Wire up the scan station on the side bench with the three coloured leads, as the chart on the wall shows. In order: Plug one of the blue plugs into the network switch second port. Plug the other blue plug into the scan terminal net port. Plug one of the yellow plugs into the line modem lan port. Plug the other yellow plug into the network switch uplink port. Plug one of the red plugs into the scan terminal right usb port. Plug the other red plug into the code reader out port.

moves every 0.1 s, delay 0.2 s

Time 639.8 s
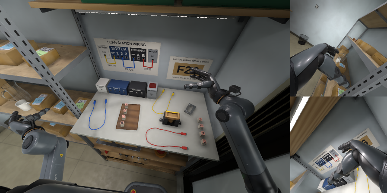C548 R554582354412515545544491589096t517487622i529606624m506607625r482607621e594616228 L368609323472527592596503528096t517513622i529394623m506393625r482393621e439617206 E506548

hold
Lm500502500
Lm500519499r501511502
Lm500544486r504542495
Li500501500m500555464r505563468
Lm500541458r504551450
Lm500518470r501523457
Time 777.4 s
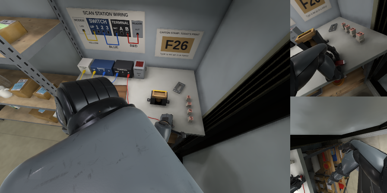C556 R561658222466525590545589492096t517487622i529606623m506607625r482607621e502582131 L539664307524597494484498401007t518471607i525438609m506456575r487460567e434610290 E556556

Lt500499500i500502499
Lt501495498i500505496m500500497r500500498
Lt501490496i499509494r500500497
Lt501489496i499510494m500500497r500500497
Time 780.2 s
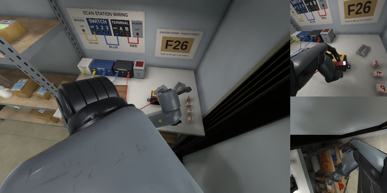C556 R561658222466525590545589492096t517487622i529606623m506607625r482607621e502582131 L533631339539591516549494413004t517470607i525442609m506455564r486457556e446617283 E556556

L479498525503484493500e499500491
L479499524504484493500e501501492
L479500524504483493500t501494498i499506497e502501493
L478502524504483494500e505501495
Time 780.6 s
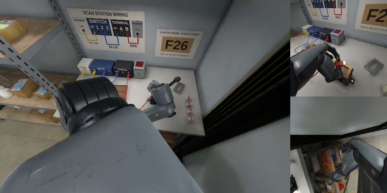C556 R561658222466525590545589492096t517487622i529606623m506607625r482607621e502582131 L523629352543584532570491429004t517470607i525442609m506455564r486457556e445616278 E556556

L478504523504483495500e503501500
L477506522503482496500e501501506
L476508522503482497500e500500509
L476510521503482498500e503501506
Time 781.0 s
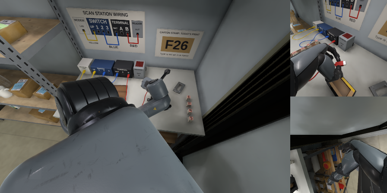C556 R561658222466525590545589492096t517487622i529606623m506607625r482607621e502582131 L514630362541579546583487446004t517470607i525442609m506455564r486457556e446617277 E556556

L475511521503482499500
L476511520503482499500
L477514520502482500500
L478516520499482500500t502493498i500507496e515505511
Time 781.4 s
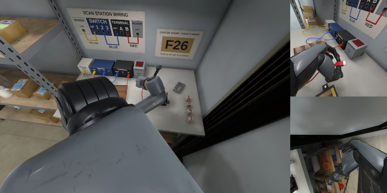C556 R561658222466525590545589492096t517487622i529606623m506607625r482607621e502582131 L502635373528575560595486473004t517470607i525442609m506455564r486457556e449618280 E556556

L480519519495483501500t502494498
L483522518492485502500
L487524515489487502500t501493497
L491523512488489503500t501491496i499508495
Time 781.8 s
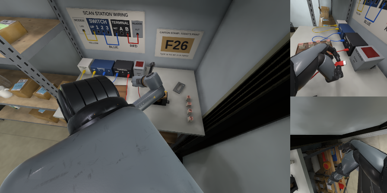C556 R561658222466525590545589492096t517487622i529606623m506607625r482607621e502582131 L493641381513576564599486496004t518470607i525442609m506455564r486457556e455620284 E556556

L495519510489493503500t501490496i499510494
L498514509490496502500t502489496i499511494
L499510507492498501500t501490496i499510494
L500507505494500500500t501494498i499506497
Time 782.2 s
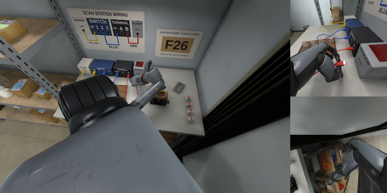C556 R561658222466525590545589492096t517487622i529606623m506607625r482607621e502582131 L488651386501586551598491515004t517469607i525442609m506455564r486457556e464621292 E556556

L500503503496500500500t501495498
hold
L500500500
hold
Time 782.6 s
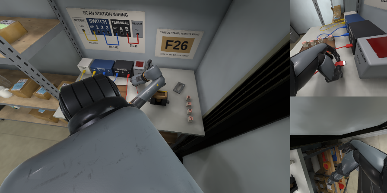C556 R561658222466525590545589492096t517487622i529606623m506607625r482607621e502582131 L487655388499590543598493517004t517469607i525442609m506455564r486457556e467620297 E556556

hold
hold
L501499503498501500500
L501499507495501501500
L501499511492500501500
